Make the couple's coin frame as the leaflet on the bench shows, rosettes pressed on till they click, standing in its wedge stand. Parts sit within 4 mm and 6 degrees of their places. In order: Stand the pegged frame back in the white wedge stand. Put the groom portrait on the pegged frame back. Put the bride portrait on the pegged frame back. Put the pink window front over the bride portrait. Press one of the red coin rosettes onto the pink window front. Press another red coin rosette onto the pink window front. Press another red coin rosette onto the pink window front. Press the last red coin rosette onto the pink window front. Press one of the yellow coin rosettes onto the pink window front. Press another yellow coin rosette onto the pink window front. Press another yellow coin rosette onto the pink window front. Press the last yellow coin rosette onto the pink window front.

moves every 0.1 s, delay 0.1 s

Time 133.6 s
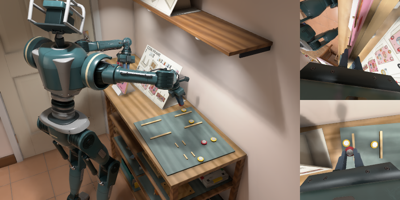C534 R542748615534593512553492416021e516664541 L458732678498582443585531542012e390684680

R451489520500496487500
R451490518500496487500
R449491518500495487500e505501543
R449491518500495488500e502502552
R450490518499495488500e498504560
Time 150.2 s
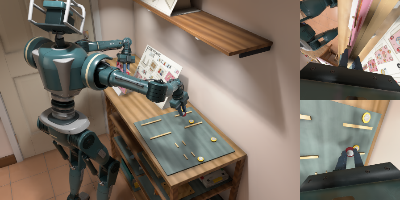C534 R544749593528595512567472569021e508667520 L458732679498582443585531542012e390685680

R459493542502498490500
R458494540502498490500
R457495537502498490500e517499544
R455496536502497489500
R454496535502497489500
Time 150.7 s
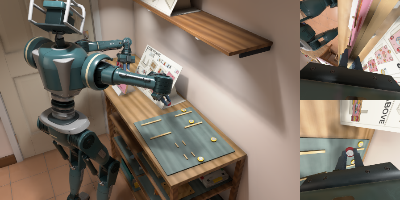C534 R522745613544588517557457570021e515667537 L458732679498582443585531542012e390685680

R452498533502497490500
R451498531502497489500
R451499529501497489500e493516576
R450500527501497489500e484514580
R449501526501496488500e474516580
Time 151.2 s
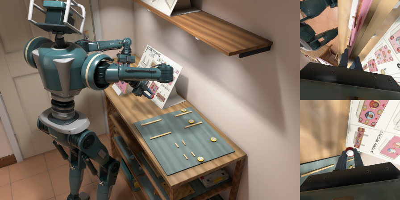C534 R496744629560577523543445571021e517673573 L458732679498582443585531542012e390685680

R448502525501496488500
R447503525500496488500e455523570
R448505524500496488500e446508570
R449507524500495487500e432492572
R450508526501494486500e423488564
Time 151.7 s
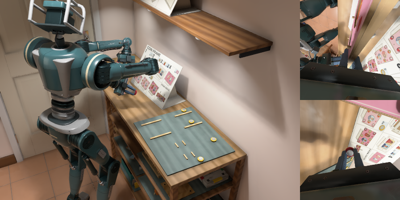C534 R469745641573562529525436573021e497682611 L458732679498582443585531542012e390685680

R451510528500494486500e420494549
R459515532499493485500e427504532
R469519536499492484500
R485517532499493487500e465520505
R498512525499494492500e487517499
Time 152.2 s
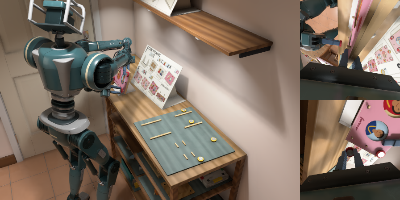C534 R447751657584539538498432574021e458682633 L458732679498582443585531542012e390684680

R504507514e500509498
R503503506500498499500
hold
R501501500
hold
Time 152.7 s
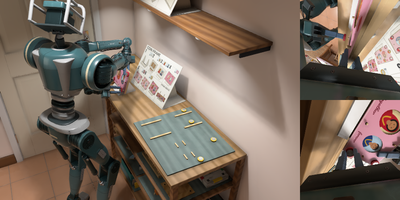C534 R446755663585532542489433573021e455686633 L458732679498582443585531542012e390685680

hold
hold
R500501500
hold
R500501500
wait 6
R503501502499500501500
R505502503e508503497
R507503504e510505496
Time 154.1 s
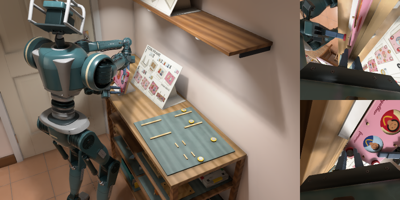C534 R447755663584533542489434574021e455686633 L458732679498582443585531542012e390685680

R507504504e509505496
R506503504
R505502503
R503502502
hold
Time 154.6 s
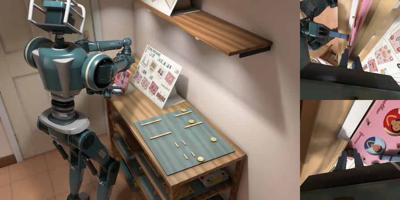C534 R450756665584533542489434574021e459688632 L458732679498582443585531542012e390685680

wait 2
R503501502
R506502503
R510504505
R513505507
R513505507
R513506506
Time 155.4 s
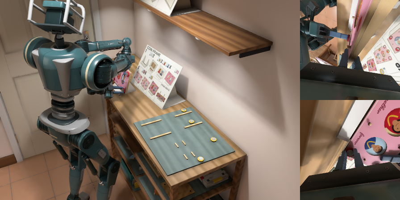C534 R451757666584533542489434574021e460688631 L458732679500583444585530543012e389685680

R512506506499500501500
hold
R506503503
R501502500
R497500498
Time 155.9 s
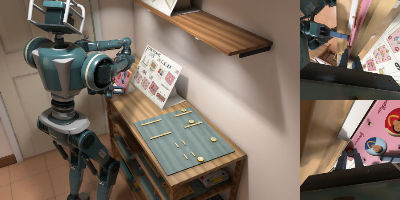C534 R451757666584533543488434574021e460688631 L458732679500583444585530544012e389685680

R493499497
R494498497
hold
hold
R498499499
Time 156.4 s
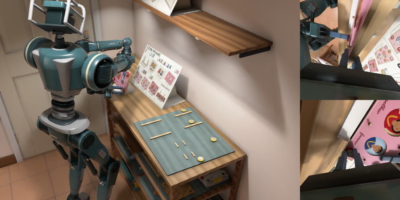C534 R450756665584534542489434575021e460688631 L458732679497582443586531541012e390685680

hold
R498499499501500500510
R498499499501500500505
hold
hold
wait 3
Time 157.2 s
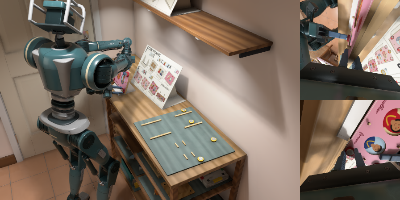C534 R449756665584534542489433574026e459688631 L458732679497582443585531541012e390685680

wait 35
R495498497
R491495493500501501500
R493492484501503505500e498488504
R499489477504505509500e505478505
R510486472506508512500e520477500
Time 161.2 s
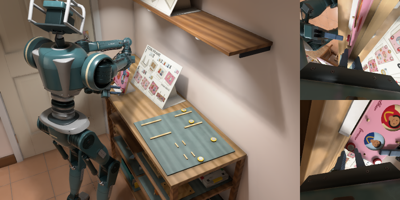C534 R447753660584537541494432573026e459687632 L458732679498582443585531541012e390685680

R521486470507510514500e536479493
R532487472507511516500e541473489
R537489474507512516500e547472483
R541491477508512515500e552475475
R545493477508512515500e554478466
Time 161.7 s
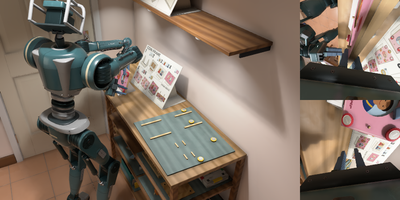C534 R460746645578554532526426563026e476673628 L458732679498582443585531541012e390684680

R547495478507511514500e556479457
R550496477507512514500e557483445
R552497477507512514500
R551498476507512514500e548489424
R551499476507512514500e543499409
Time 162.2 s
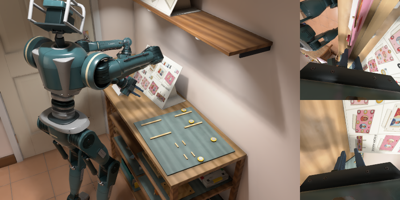C534 R486744634567570524557430544026e505663604 L458732679498582443585531541012e390684680

R551500475506513514500e532511401
R553501473506513514500e516512400
R553502472506513513500e504506412
R552503471505513512500e495501426
R551503470505513512500e490499437
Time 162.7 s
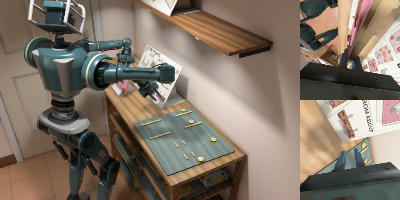C534 R513744621553583519580444521026e518666556 L458732678498582443585531541012e390685680

R549505469504513512500
R547506468504513512500
R547506467503513512500
R545506466503513512500
R545507464502514512500
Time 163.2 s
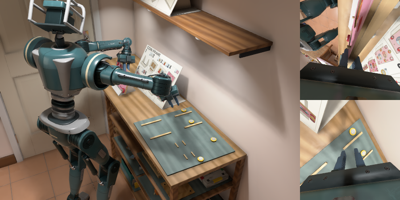C534 R538746604537592514593463497026e512666529 L458732678498582443585531541012e390684680

R543509463501513511500
R541509462501513511500
R540510460500513511500
R539510459499513510500
R538510458499513510500
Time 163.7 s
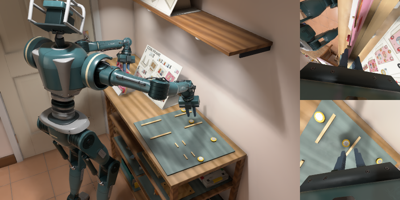C534 R561751584520598509595483473026e509667523 L458732678498582443585531541012e390684680

R536511457499513509500
R535511456498513509500
R532511457497512508500
R529510459497511508500
R523509465497509506500
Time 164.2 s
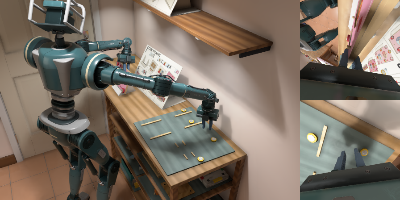C534 R579757562505600503588497453026e513668532 L458732678498582443585531541012e390684680

R517506475498507504500
R510503486
hold
R502501499
hold
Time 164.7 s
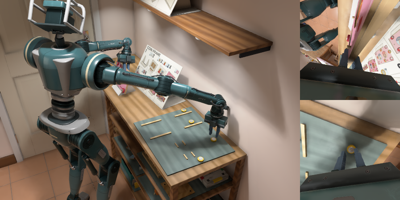C534 R585759553500600501584501446026e516675544 L458732678498582443585531541012e390684680

hold
hold
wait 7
R500505499500501500500
R500509497
R501513497
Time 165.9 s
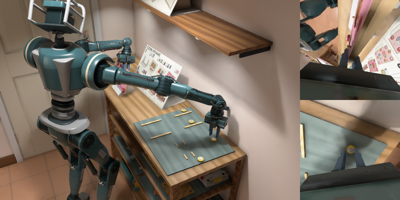C534 R585760552500600500584500445026e516676544 L458732678498582443585531541012e390684680

R501513498
R500511500
R500507500
hold
R501502501
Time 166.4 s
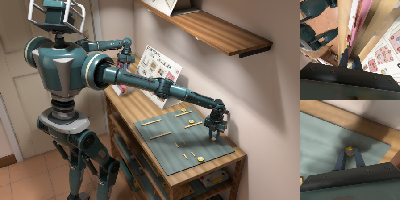C534 R585765551500600500584500445026e516681547 L458732678498582443585531541012e390684680

hold
hold
hold
R501502501500500500473
hold
hold
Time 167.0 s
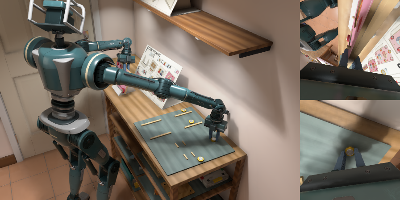C534 R585765551500600500584500445023e516681548 L458732678498582443585531541012e390684680

hold
hold
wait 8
R500494501
R499487503
R494483511500501498500e499469475
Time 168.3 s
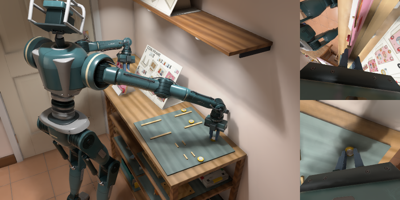C534 R585763551500600500584500445021e516680547 L458732678498582443585531541012e390684680

R487485523501501497500e496471469
R478487535503502495500
R475488543504502493500
R471489548504501492500
R469490547504501493500
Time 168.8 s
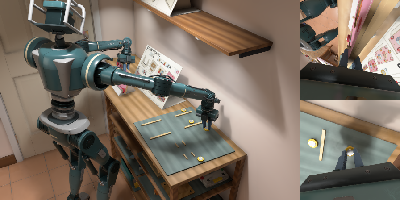C534 R576756567510599504582495443021e513668531 L458732678498582443585531541012e390685680

R467490546504502493500
R467491544504502493500
R466491544504501492500
R464491542503501492500
R462490541503502492500
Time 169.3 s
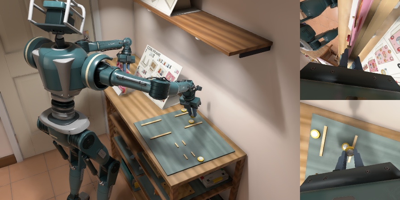C534 R558750590524597511579487440021e510667524 L458732678498582443585531541012e390685680

R462491539504502492500
R461491538504501492500
R460491537504501491500
R458492536504501491500e511499524
R457492534504501492500e511498530
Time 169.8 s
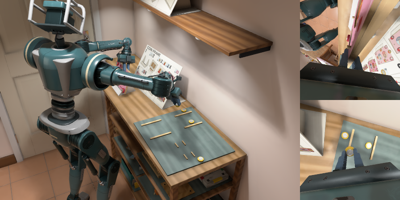C534 R536745609539591516575479437021e512667529 L458732678498582443585531541012e390685680

R456492533504501491500e512499536
R455492531503500491500e511501544
R454493530503500491500
R454493529504500491500
R452494528504500491500
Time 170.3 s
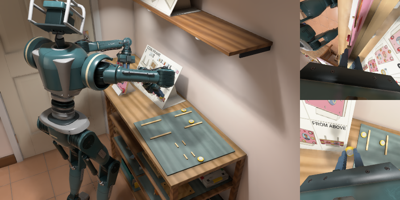C534 R512740625553582522571471435021e518667550 L458732678498582443585531541012e390685680

R451494527504500491500e496510568
R450494525504500491500e488506575
R451495524504500490500e481510574
R450495524504499490500e472517571
R449497523504499490500e464516570
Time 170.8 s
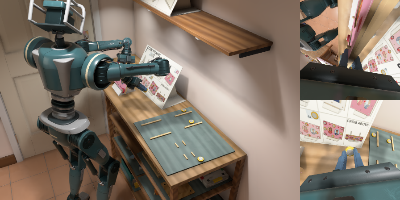C534 R486737637566569527565464433021e514672585 L458732678498582443585531541012e390684680

R450498523504499490500e453502572
R450499523504498489500e441484574
R450499525504498488500e427476570
R452501528505497488500e421481557
R460506534506497487500e429491540
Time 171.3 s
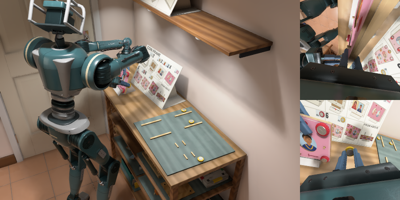C534 R460736649579551534558457431021e486670623 L458732678498582443585531541012e390685680

R472510539506496487500e443505524
R486511535504496490500e467513511
R498509526503497494500
R504506514
hold
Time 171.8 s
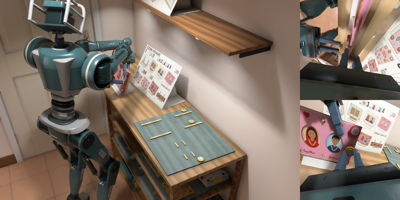C534 R451740665584534542554453430021e461672634 L458732678498582443585531541012e390684680

hold
hold
R500500501
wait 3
R502502501500500499500
R504503501
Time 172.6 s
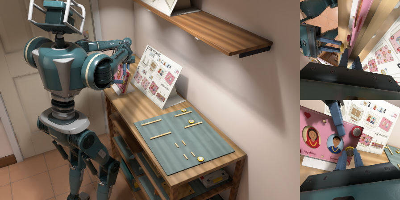C534 R451740666584534542554453430021e461672634 L458732678498582443585531541012e390684680

R506503502
R507503503
R507503503
R505502503
R504502502
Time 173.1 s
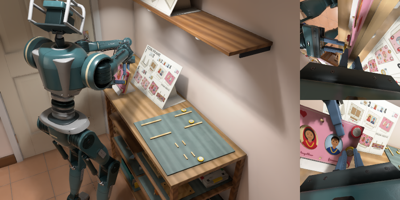C534 R454742667584533542554452430021e462673634 L458732678498582443585531541012e390684680

hold
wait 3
R502501502
R505502503
R508503504
R512505506
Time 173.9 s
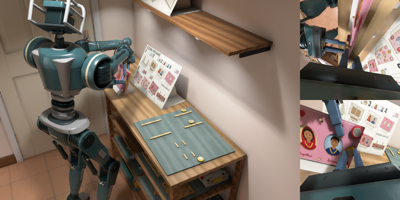C534 R454742667584533543554452430021e463673634 L458732679498582443585531542012e390684680

R513506507
R512506506
hold
R510505506
R506503503
R501502501
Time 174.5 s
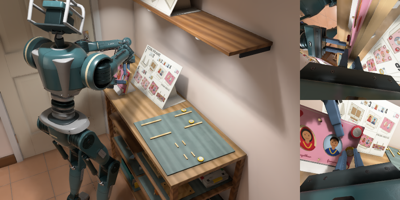C534 R456742667584533543554452431021e463673633 L458732679500583444585530544012e390685680

R497500499
R494499498
R493499497
R495499498
hold
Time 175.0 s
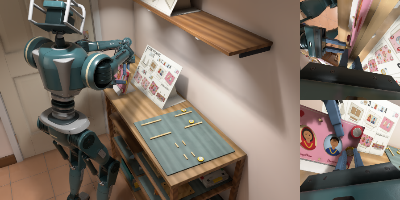C534 R455742667584533542553452430021e463673634 L458732679498582443586531541012e390685680

hold
hold
R496499499500500500510
R496499499500500500505
hold
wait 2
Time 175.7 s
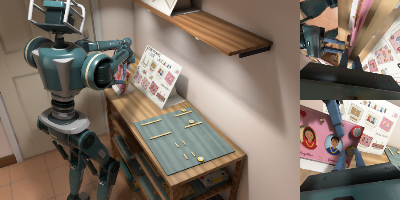C534 R453742667585533542553453430026e462673634 L458732678498582443586531541012e390684680

hold
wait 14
R496499497e495496502
R492497492499500501500e495496502
R493495483495500502500
R499494473491500505500
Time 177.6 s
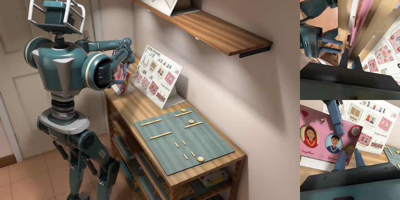C534 R451741664584534542554452431026e461672634 L458732678498582443586531541012e390685680

R512494467487499508500e528484491
R526495467485499509500e534469488 Le500503500
R539497470484499510500e541464480
R546499472484498510500e549464471
R549500474485498510500e556473460
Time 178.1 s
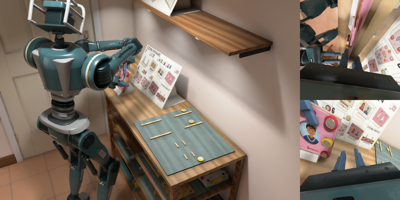C534 R463738648577555533563445445026e476661629 L458732678498582443586531541012e390685680

R550501475486497510500e557479450
R551503475487496510500e558489438
R550503475488495509500e556501426
R549504474489495509500e550509416
R548505471490495509500e539515410
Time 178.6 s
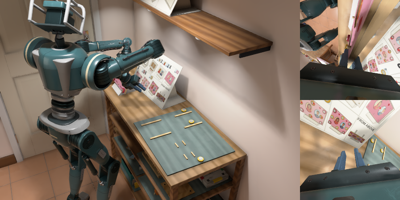C534 R489739635563574522576446463026e506653600 L458732678498582443586531541012e390685680

R548506469491494509500e527516406
R546506467492493508500e513520408
R544507465492493508500e502521411
R543507462492493508500e492520419
R540508461492492508500e486514430
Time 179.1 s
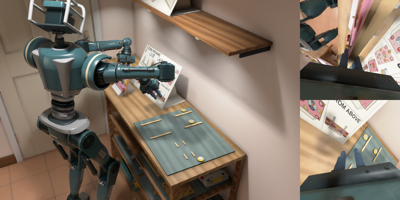C534 R512742618548586517587455481026e518662553 L458732678498582443586531541012e390684680

R539508459493492507500
R537508457493492507500
R534508455494492507500
R532509454494491507500
R530509453494491507500
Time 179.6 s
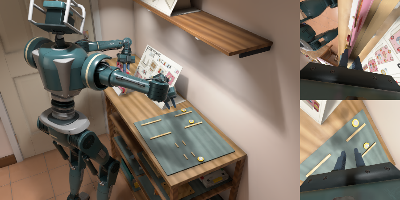C534 R532745596534593512594466498026e509667522 L458732678498582443586531541012e390685680

R528509452494491507500
R525509451495491507500
R523509450495491507500
R522509449496491506500
R521509449496492506500e487503487
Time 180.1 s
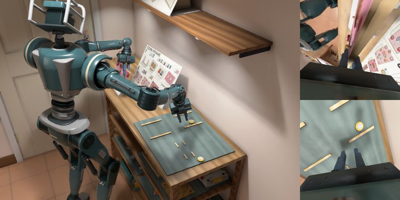C534 R546750571520598508596479516026e498669508 L458732678498582443585531541012e390685680

R519509449496492506500e490505491
R518510447496491506500e491503492
R516509447496491506500e494501495
R515509446496491506500
R514509447497491505500
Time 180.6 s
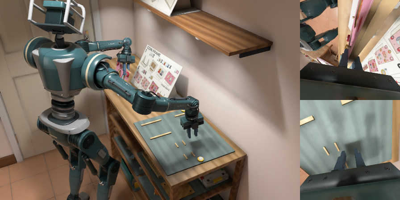C534 R556754543509600504594490532026e493671503 L458732678498582443585531541012e390684680

R512509447497492505500
R511508450497492505500
R509506460497494504500
R506504474498496502500
R503502487
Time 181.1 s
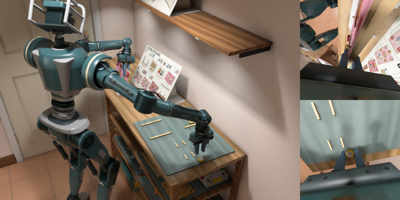C534 R562758518500600501590500544026e495671504 L458732678498582443585531541012e390684680

hold
hold
hold
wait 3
R500500501
hold
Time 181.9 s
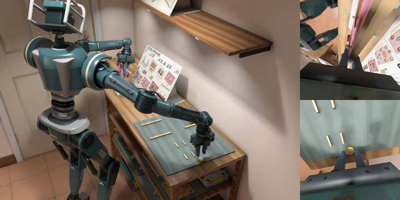C534 R562759516500600500590500545026e496671505 L458732678498582443585531541012e390684680

hold
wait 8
R501505498500499501500
R502509496
R502512496500499501500
R501512496500499501500
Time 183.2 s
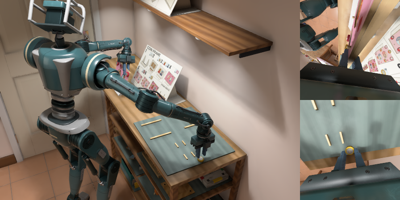C534 R563761515499600500589501545026e497671506 L458732678497582443585531541012e390684680

R501509498
R501506500
R500504500
hold
hold
